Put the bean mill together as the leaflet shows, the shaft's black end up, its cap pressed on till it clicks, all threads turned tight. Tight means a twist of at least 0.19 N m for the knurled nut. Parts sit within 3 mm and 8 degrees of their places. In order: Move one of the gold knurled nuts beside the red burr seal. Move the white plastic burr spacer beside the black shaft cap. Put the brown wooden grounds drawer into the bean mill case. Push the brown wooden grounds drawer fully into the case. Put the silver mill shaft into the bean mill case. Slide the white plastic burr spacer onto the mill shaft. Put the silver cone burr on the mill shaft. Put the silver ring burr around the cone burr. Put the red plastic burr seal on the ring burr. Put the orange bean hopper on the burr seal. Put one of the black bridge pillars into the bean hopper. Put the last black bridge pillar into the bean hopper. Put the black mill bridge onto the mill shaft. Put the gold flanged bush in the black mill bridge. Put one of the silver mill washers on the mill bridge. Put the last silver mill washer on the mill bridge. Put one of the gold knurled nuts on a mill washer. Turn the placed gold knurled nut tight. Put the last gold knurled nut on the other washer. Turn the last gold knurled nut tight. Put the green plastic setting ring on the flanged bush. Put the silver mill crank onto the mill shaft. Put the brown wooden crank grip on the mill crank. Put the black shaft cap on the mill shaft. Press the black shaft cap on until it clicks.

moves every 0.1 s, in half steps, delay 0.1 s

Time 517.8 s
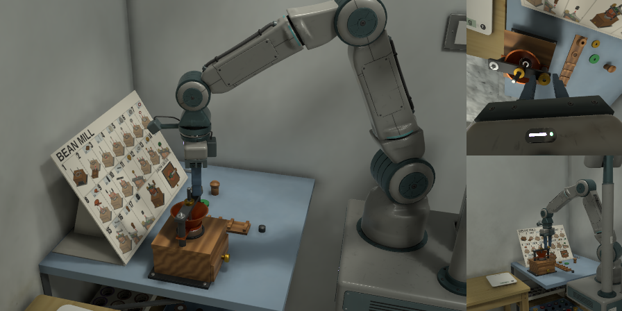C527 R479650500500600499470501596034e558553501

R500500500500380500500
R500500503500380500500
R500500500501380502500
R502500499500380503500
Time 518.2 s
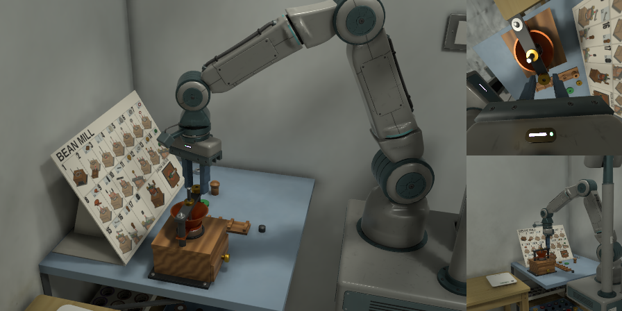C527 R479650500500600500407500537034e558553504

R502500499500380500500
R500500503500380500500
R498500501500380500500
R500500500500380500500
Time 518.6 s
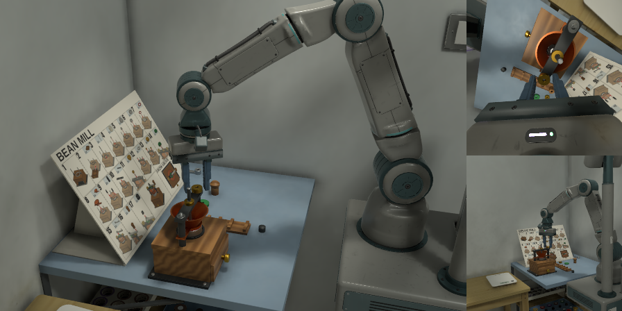C527 R479650501500600499413500451034e557553507

R502500499500388500500
R500500500498428501500
hold
hold
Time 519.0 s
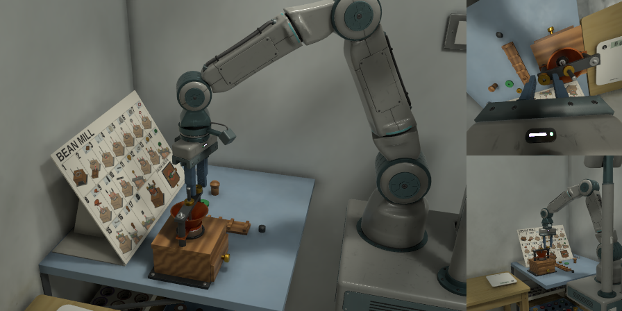C527 R479650500500600499451499413034e557553510

hold
R500500500500500500466
hold
hold
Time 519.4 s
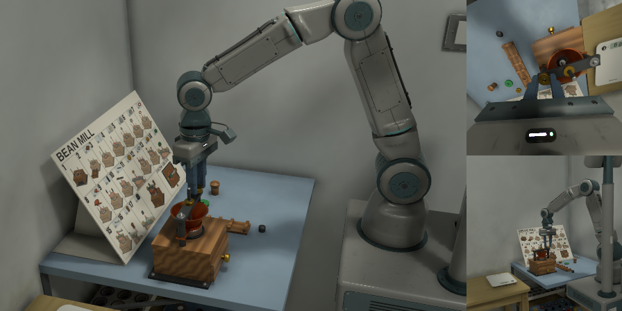C527 R479650500500600499451499413024e557553510

hold
R500500500500526500500
R500500500500570500500
R500500500502602499500
R500500500502612499500
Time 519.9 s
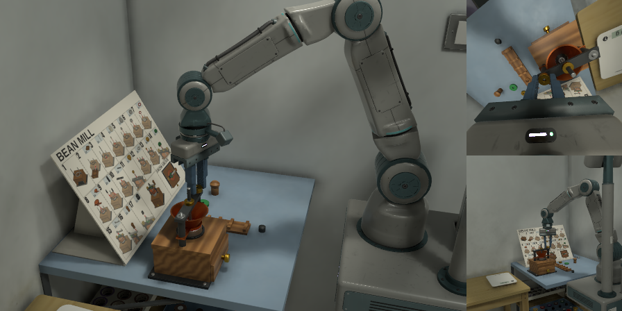C527 R479650500500600499425499434024e558553508

R500500500500614500500e502498477
R500500500500614500500
R500500500500614500500
R500500500499614498500
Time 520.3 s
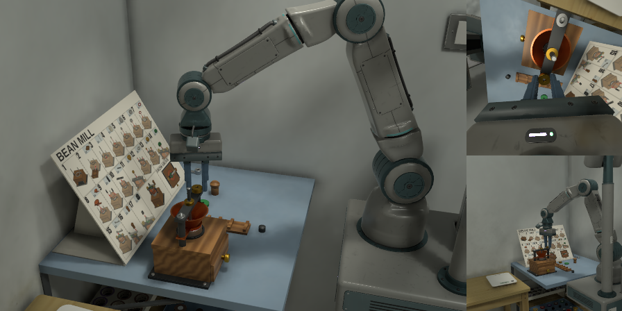C527 R479650500500600500403500523024e558553504

R500500500499614498500
R500498500500614500500
R500498500500614500500
R500498500499614498500
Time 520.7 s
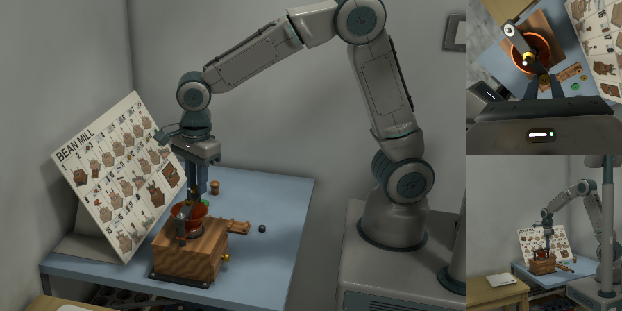C527 R479650500500600500443500582024e558553501

R500498500499614498500
R500498500500614500500
R500498500500616500500
R500498500500614500500
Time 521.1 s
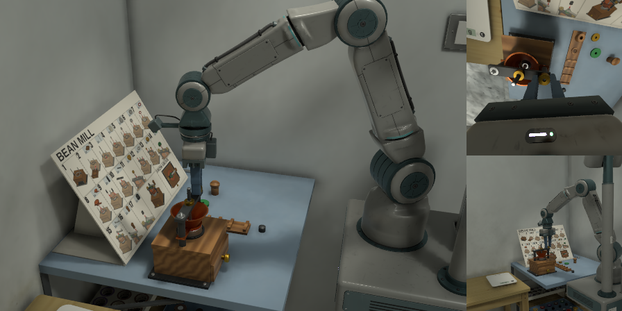C527 R479651500500600500525500597024e558553499

R500498500500614500500
R500498500500614500500
R500498500500590500500
R500498500500544500500
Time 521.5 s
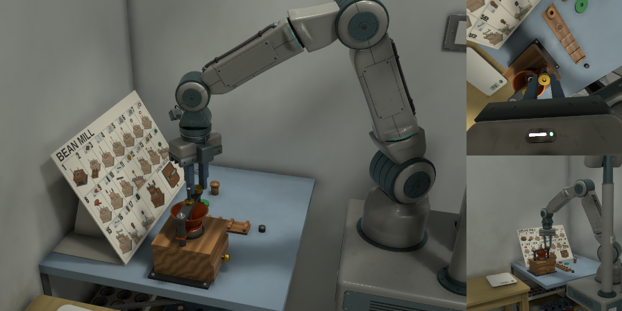C527 R479651500500600500591500542024e558553496

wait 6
R500496500
hold
hold
R500496500498516501500
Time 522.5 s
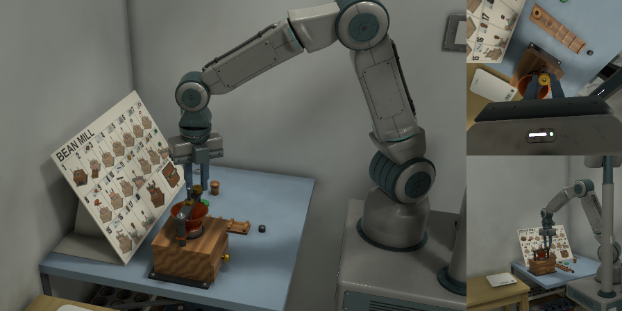C527 R479651500500600500593500538024e558553496

R500496500498534501500
R500496500500540500500
R500496500500538500500
R500496500500530500500e501502489
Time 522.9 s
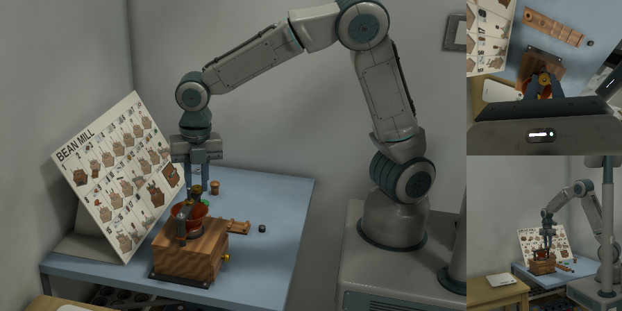C527 R479651500500600500599500513024e558553495

R500496500500520500500
R500496500500516500500
R500498500498514501500
R500498500498514501500
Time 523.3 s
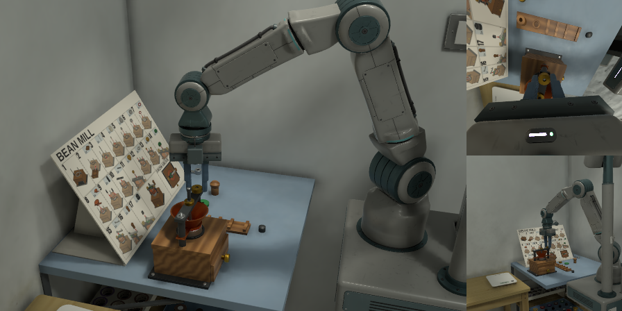C527 R479650500500600499600500501024e558553493

R500498500500514500500
R500498500500514500500
R500498500500514500500
R500498500500514500500
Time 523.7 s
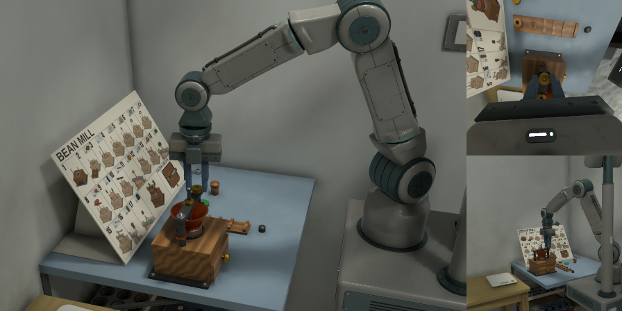C527 R479650500500600499599500490024e558553493

R500498500500514500500
R500498500500514500500
R500498500500516500500
R500498500500524500500
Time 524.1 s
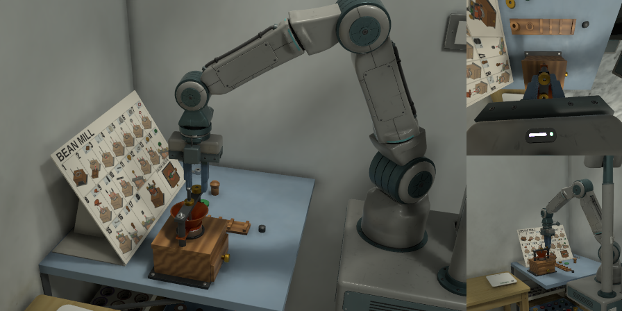C527 R479650500500600499598500480024e558554493

R500498500500534500500
R500498500500538500500
R500500500500540500500
R500500500500540500500
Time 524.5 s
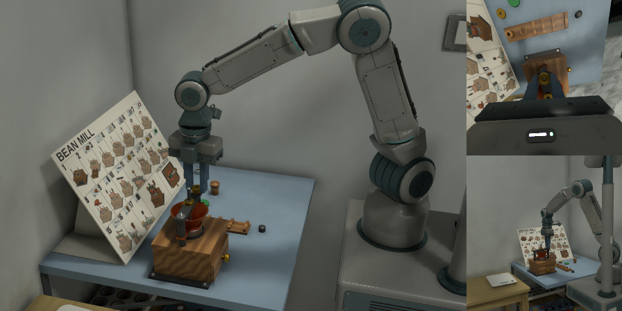C527 R479650500500600499590500456024e558554491

R501500502500540500500
R500500500500486500500
R500500500500468500500
hold
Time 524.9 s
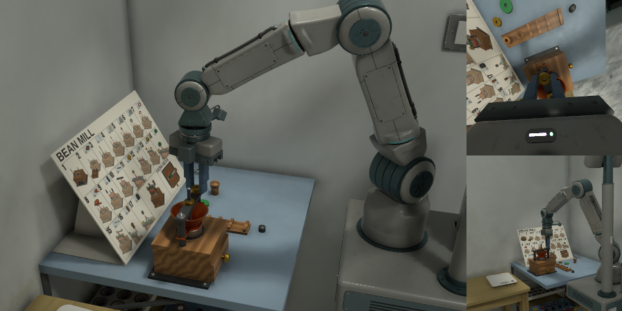C527 R479650500500600499589500455024e558554491

R500500500
hold
R500500500500500500510
hold
hold
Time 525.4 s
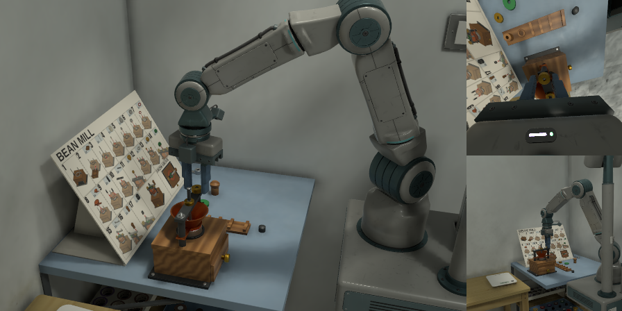C527 R479650500500600499589500455034e558554491

hold
R498488504500490500500
R496468511500474500500
R496462522500462500500
R490470535500458500500
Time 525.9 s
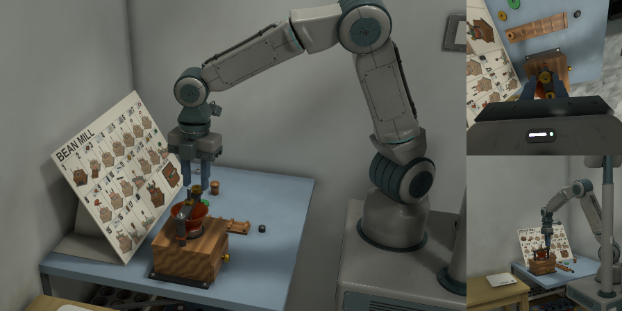C527 R478646502500600499594500467034e559553493

R487486549500456500500
R482502558500454500500
R481516564500454500500
R478526569500456500500
